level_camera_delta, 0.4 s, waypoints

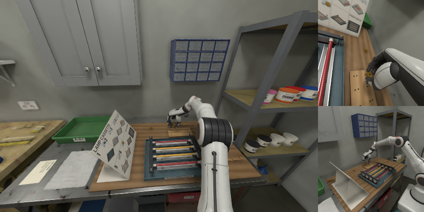R 126 585 743, -2 100 3, -85 -3 53, 17, tips 22 48 176, 33 86 178, 9 86 178, -14 59 80, -31 59 73. Base. Head -5 28. Camera 680, 0 46 89, 100 0 0

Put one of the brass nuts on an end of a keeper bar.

R577480442498493499485t501510497i500495498m500494498r499502499l500500500 B500500500
